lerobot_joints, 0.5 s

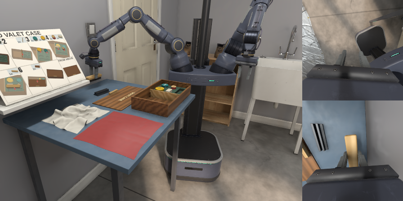R joints 61 36 -7 66 -12 55 -35, 263 -729 86, -5 -11 -99, -42 -90 13, 31. L joints -8 8 -5 134 -29 42 -5, 299 216 132, 0 0 -100, -52 -86 0, 39. Torso joints 538. Base. Camera 1495 -207 451, -92 -10 -39, -11 99 1
{"right_j1.pos": 61.3, "right_j2.pos": 36.2, "right_j3.pos": -6.5, "right_j4.pos": 65.8, "right_j5.pos": -11.6, "right_j6.pos": 55.4, "right_j7.pos": -35.4, "right_grip.pos": 28, "left_j1.pos": -8.3, "left_j2.pos": 8.4, "left_j3.pos": -5.0, "left_j4.pos": 134.3, "left_j5.pos": -29.2, "left_j6.pos": 42.2, "left_j7.pos": -5.1, "left_grip.pos": 36, "t1.pos": 538.3, "forward.pos": 0.0, "left.pos": 0.0, "turn_left.pos": 0.0}

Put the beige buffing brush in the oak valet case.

{"right_j1.pos": 50.2, "right_j2.pos": 21.4, "right_j3.pos": -8.1, "right_j4.pos": 88.9, "right_j5.pos": -16.3, "right_j6.pos": 50.7, "right_j7.pos": -24.0, "right_grip.pos": 0, "left_j1.pos": -8.3, "left_j2.pos": 8.5, "left_j3.pos": -5.0, "left_j4.pos": 134.3, "left_j5.pos": -29.2, "left_j6.pos": 42.2, "left_j7.pos": -5.1, "left_grip.pos": 36, "t1.pos": 538.3, "forward.pos": 0.0, "left.pos": 0.0, "turn_left.pos": 0.0}
